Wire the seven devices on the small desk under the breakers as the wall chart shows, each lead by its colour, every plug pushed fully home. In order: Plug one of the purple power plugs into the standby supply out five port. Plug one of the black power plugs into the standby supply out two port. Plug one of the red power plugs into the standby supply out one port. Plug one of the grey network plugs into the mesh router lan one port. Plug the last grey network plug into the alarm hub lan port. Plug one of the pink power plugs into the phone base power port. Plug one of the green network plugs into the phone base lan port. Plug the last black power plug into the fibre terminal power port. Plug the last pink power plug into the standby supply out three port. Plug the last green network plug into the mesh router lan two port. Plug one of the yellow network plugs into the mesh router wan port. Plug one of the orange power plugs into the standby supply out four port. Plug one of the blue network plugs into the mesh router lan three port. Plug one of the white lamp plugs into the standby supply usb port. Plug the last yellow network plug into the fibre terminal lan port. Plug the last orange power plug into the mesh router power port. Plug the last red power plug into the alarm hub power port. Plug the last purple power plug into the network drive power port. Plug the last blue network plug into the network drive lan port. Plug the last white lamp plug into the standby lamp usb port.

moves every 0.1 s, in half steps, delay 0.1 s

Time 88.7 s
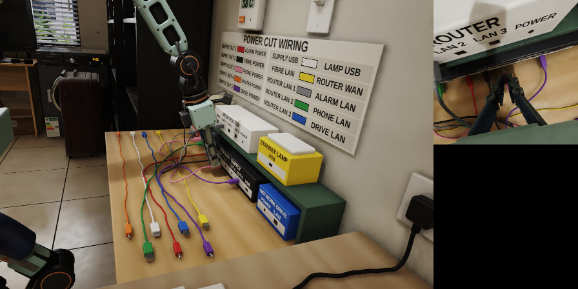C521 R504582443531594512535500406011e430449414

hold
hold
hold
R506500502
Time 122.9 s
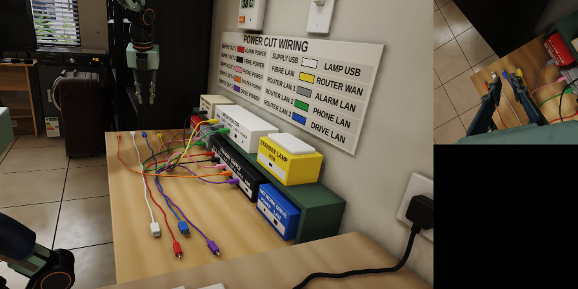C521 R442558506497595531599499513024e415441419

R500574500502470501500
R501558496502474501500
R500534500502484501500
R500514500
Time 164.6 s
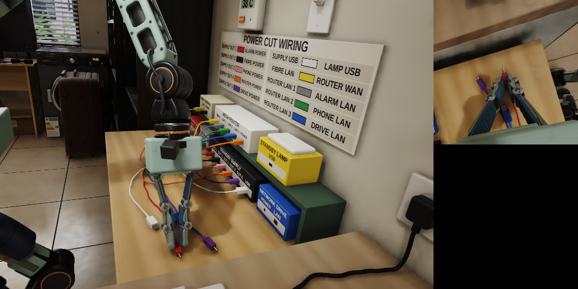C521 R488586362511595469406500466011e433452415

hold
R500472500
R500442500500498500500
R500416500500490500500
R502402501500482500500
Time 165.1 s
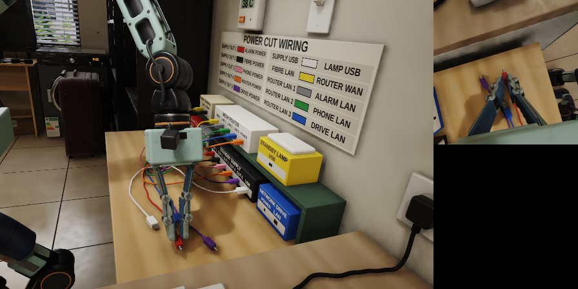C521 R488580362511595469406500466011e429449415

R500398506500478500500
R498400516499478502500
R494418542498478501500
R492440571498478501500
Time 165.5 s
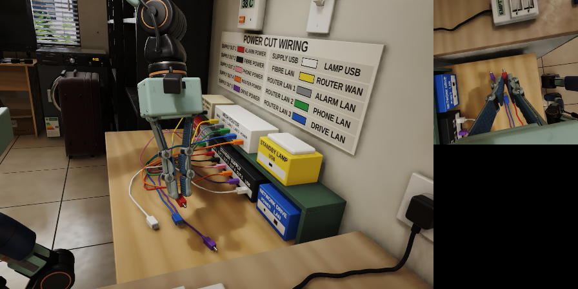C521 R488558364516595472412501452011e413436410

R489468595498478501500
R489490603499478502500
R488500607500478500500
R488500607502478501500
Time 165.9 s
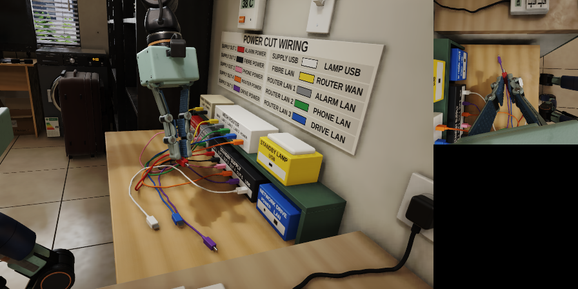C521 R486549383520594474422499438011e401432412

R489500605502478501500
R489500605502478501500
R487502604500476500500
R489500605500478500500
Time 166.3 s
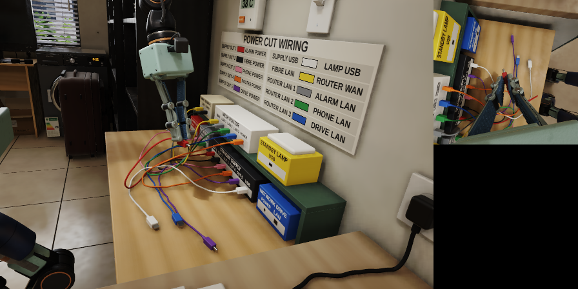C521 R483549406524594478434500425011e395432416

R488500607502478501500
R489500603502478501500
R487500602502478501500
R486500606500478500500
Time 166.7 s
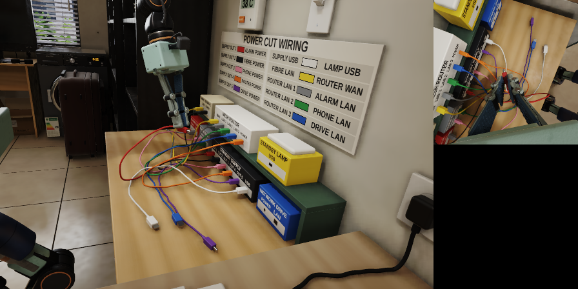C521 R481549427527594481445499416011e391434421

R488502607500476500500
R489502605502476501500
R489500603502478501500e494522534
R489498605502478501500
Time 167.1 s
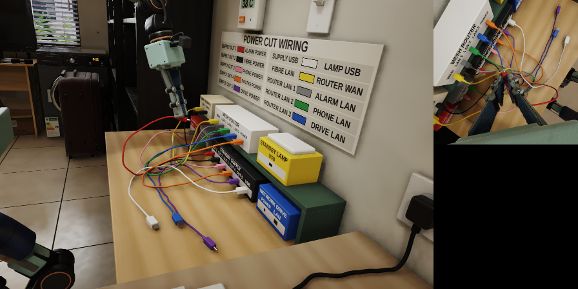C521 R478549453530594487463499407011e390437428

R486500608502478501500
R489500605500478500500
R489500605500478500500
R487500604502478501500
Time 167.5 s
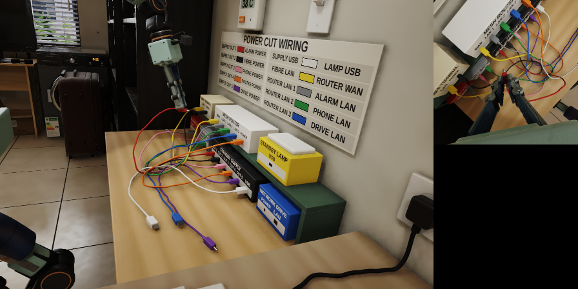C521 R475549476532595492479499402011e390443436

R487500604502478499500
R489500605502476499500
R489502605502476501500
R489508603502478501500
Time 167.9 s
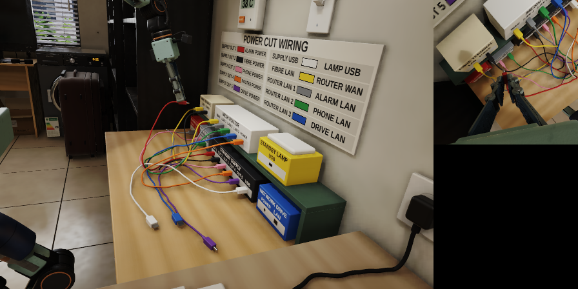C521 R473549499533594497496499400011e391451444

R493530596502478499500
R497554582502476499500
R504578551502478501500
R508594523502478501500
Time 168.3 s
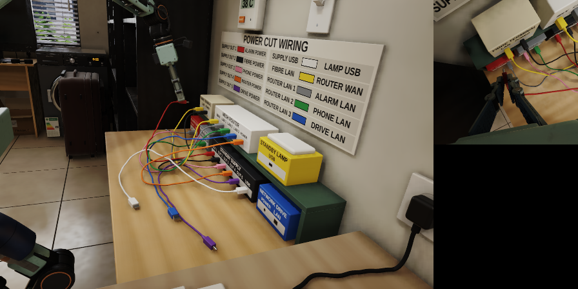C521 R471554518533595502511498401011e396463452

R510596509502478499500
R507584504502478499500
R506566500502482501500
R506546500502486501500
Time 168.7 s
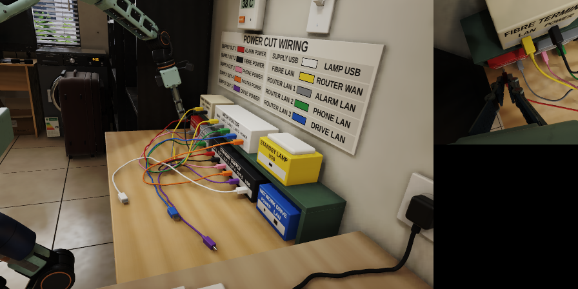C521 R473576524532595508529499404011e401472456

R502524501500492500500
hold
R500498500
hold
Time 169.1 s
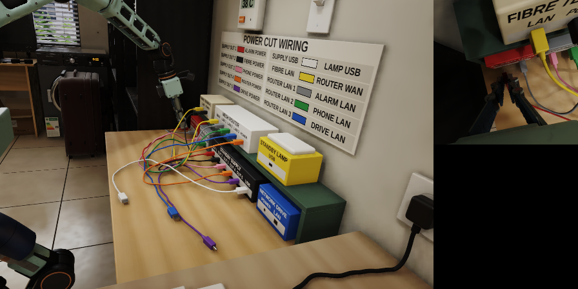C521 R473582524531595511536499407011e403474457

hold
R500500500
hold
R504502501
R508502502502500501500
R512500503
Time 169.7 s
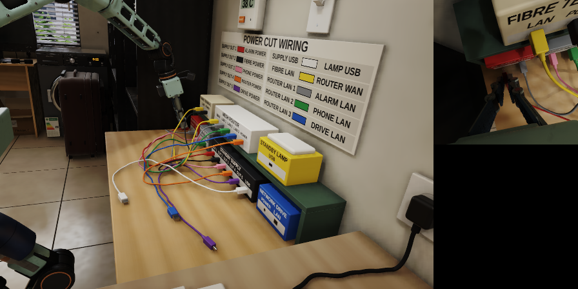C521 R474582524531595511535499407011e403474457

R512500503
R513500506
R515500506
R521502508
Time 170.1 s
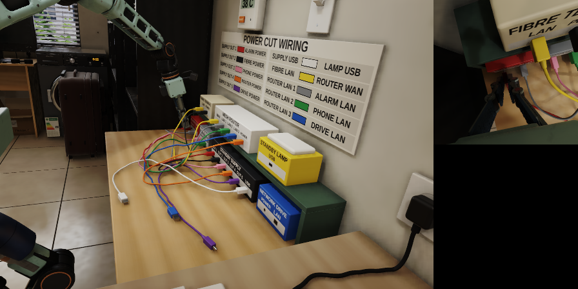C521 R476582525530595511535500406011e405475456

R523502509
hold
hold
R504500501
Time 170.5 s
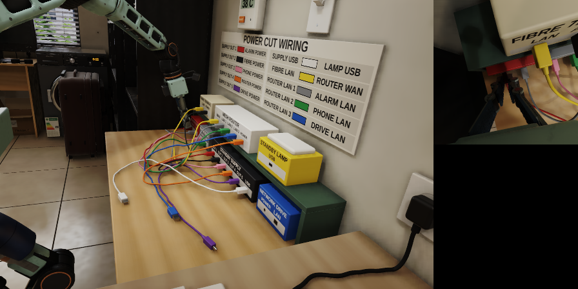C521 R477582525529595511535500406011e407477457

R496500499
R496500499
hold
hold
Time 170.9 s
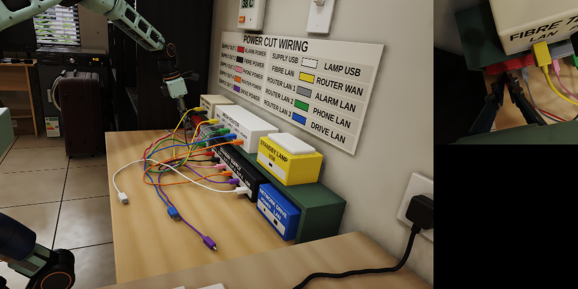C521 R477582525531594512536500407011e406476457

R497500497500500500514
R496500499500500500509
hold
hold
R501494498
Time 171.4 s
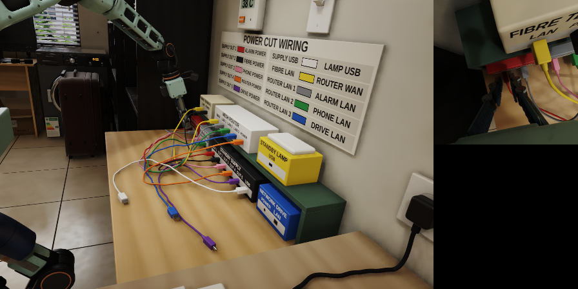C521 R477582525531594512536500407020e405476457

R499470498
R498442499500504500500
R496416499500510500500e477468491
R495402494500516500500
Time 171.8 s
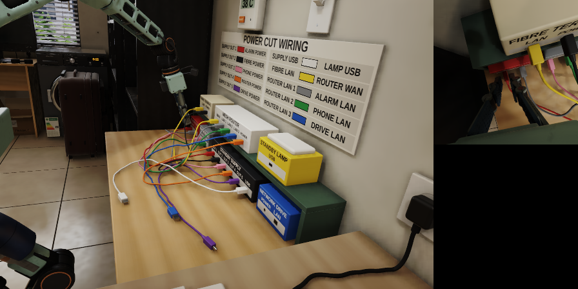C521 R476576525531594512535500406020e404472455

R495398482500518500500
R502410463498520499500
R508436436498520501500
R515462413498518501500
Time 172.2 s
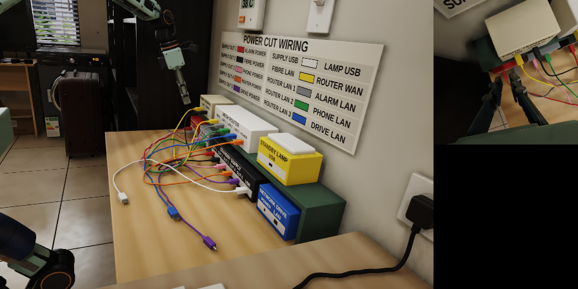C521 R476554521532594508522500402020e399462451

R519484399500518500500
R518496395500520500500
R517500397498520501500
R520500395498518501500
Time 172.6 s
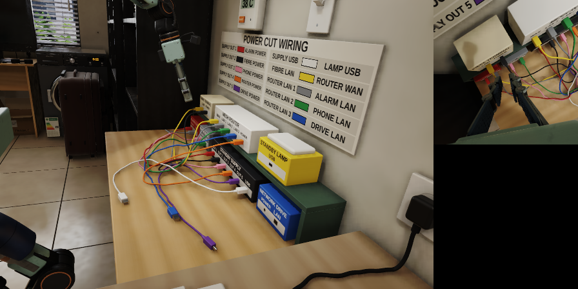C521 R479549500533594503508501400020e396450442

R519500397498518499500
R520500393498520499500
R519500397498520499500
R520500395499520502500
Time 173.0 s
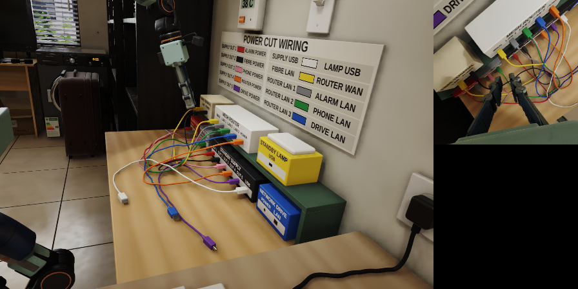C521 R483549477533594498494500400020e396443434

R519500397499518502500
R520500393498518499500
R517500397498518499500
R517500397498520499500e505488476
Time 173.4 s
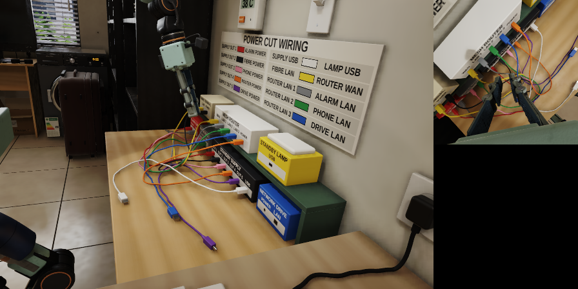C521 R487549454532595494479501402020e397438426

R520500395500520500500e507490477
R520500395499518502500
R519498397498518501500
R520500395498520499500
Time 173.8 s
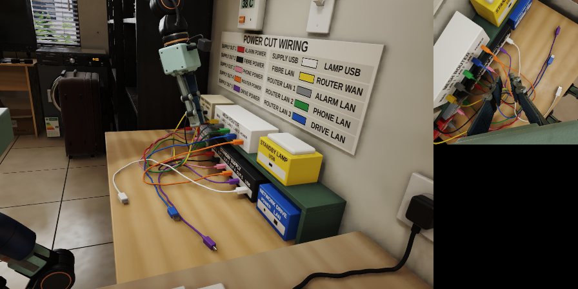C521 R491549431530595489466500406020e399435419

R517500397498520499500
R519500397500518500500
R519500397500518500500
R520500395498520499500
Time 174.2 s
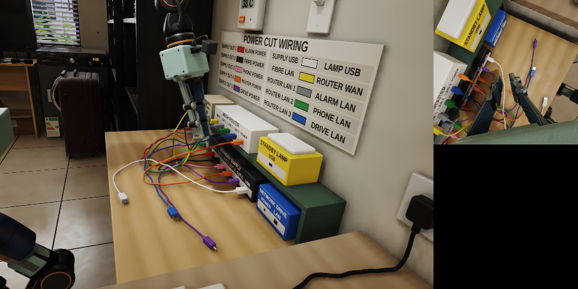C521 R495549408528595485452500412020e403433413

R517500397498518499500
R517502397498518499500
R520510395500520500500
R519526406500520500500
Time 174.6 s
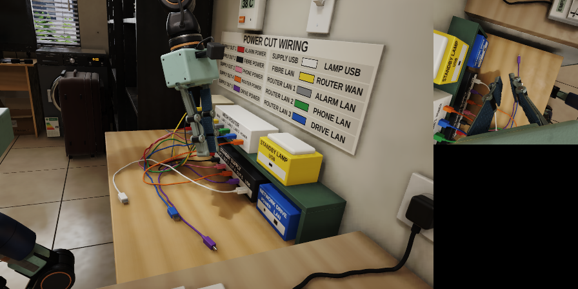C521 R499550384526595481440500420020e409434408

R513556427498518499500
R506580456498518499500
R502588480498518499500
R500584494500518500500
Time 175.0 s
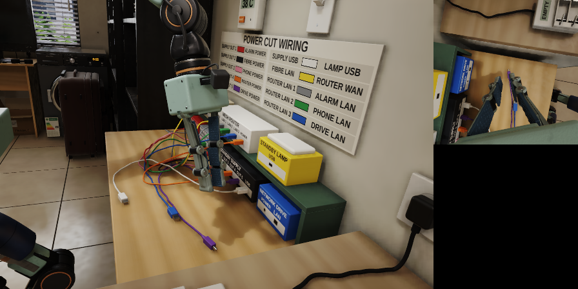C521 R502561368523595477429500429020e421439407

R500564500500516500500
R500544500500512500500
R499522502
hold
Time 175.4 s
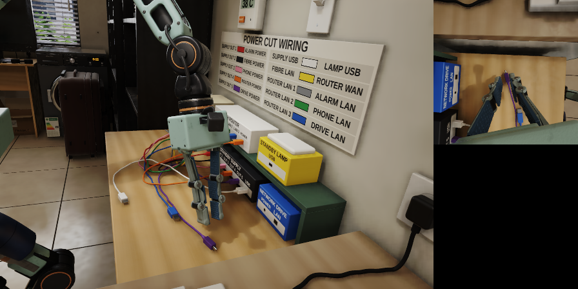C521 R502575367519595474422499438020e431448411

hold
hold
R499514502501500498500
R499528502
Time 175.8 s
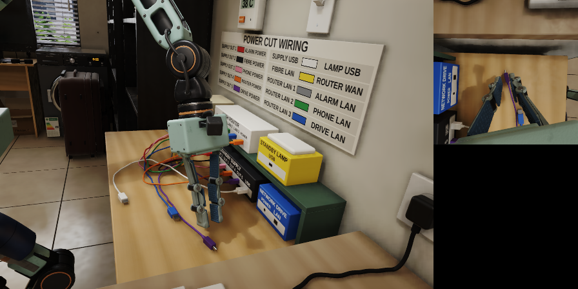C521 R502576367519595474421499438020e431448411

R500536500
R500536500
R500528500
R500518500
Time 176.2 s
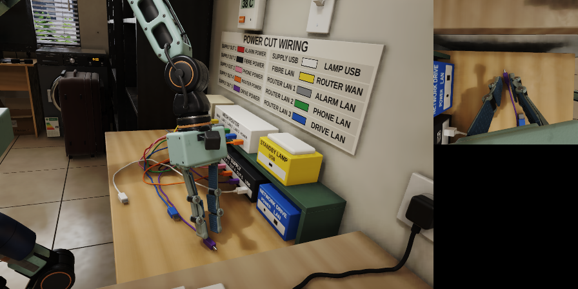C521 R502582368520595474421500438020e435452411

hold
hold
hold
R500500500500500500480
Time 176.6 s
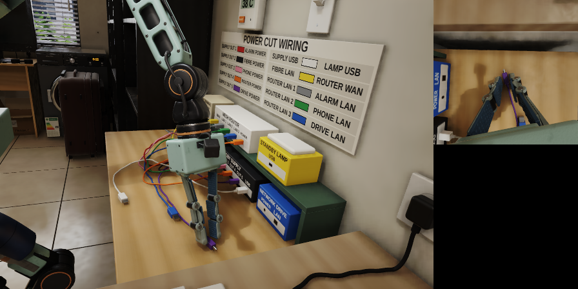C521 R502586368520595474421500438020e436453411

hold
hold
hold
hold
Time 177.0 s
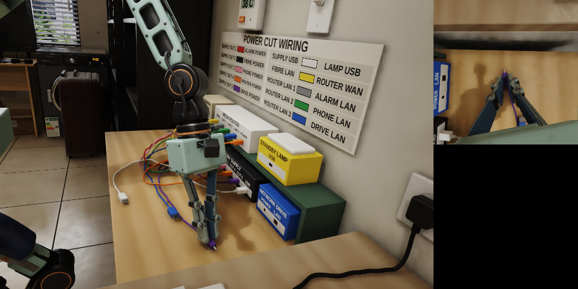C521 R502586368520595474421500438011e436453411

hold
hold
hold
R500478500
R500452500500496500500
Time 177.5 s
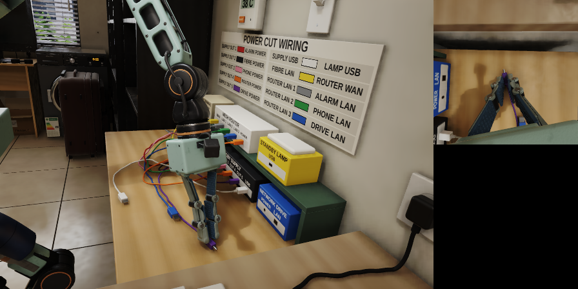C521 R502586368520595474421500438011e436453411

R499430502500482500500
R499418502500468500500
R502412501500462500500
R504414501499462502500
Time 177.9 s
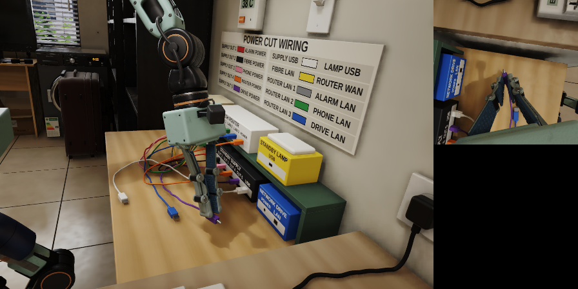C521 R502569368525594478433501426011e427443407

R513418512498462501500
R526426524498462499500
R542448541500464500500
R557470554500462500500
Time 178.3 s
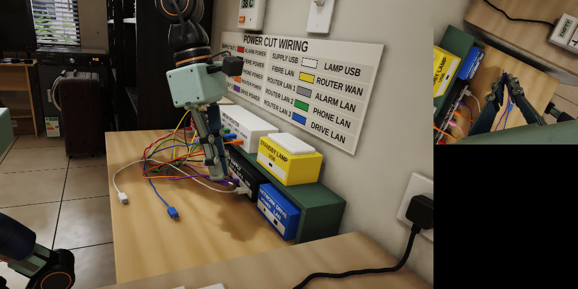C521 R506552372530594485457500410011e417434398

R562498559500462500500e534518504
R559520556500462500500
R549546547500462500500
R537568531502462499500
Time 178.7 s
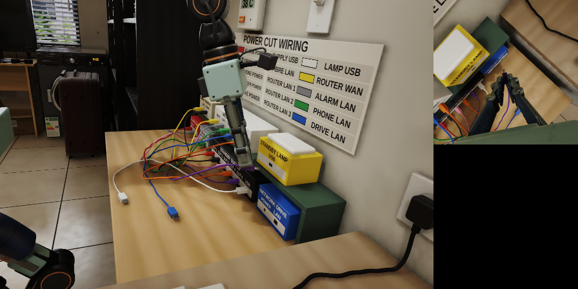C521 R519553384531595494485499401011e423437398

R524582519502462499500
R514586508501462498500
R507580504501462498500
R506572502502462499500
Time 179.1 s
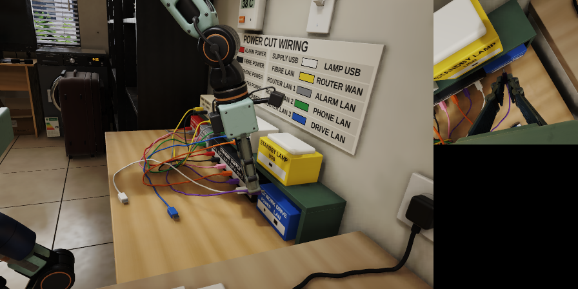C521 R524571388532595503514499401011e435445392

R504556501502468501500
R502540501500476500500
R502520501
R500506500501496498500
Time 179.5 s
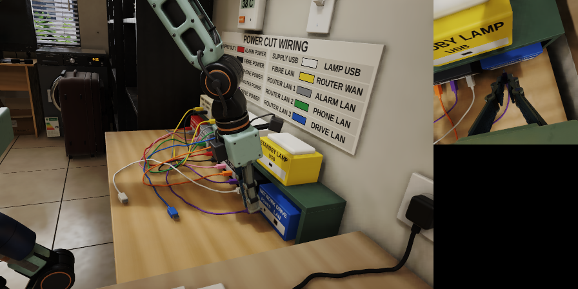C521 R525582388530595511535499406011e443451382

hold
hold
R504500499501502502500
R510500501
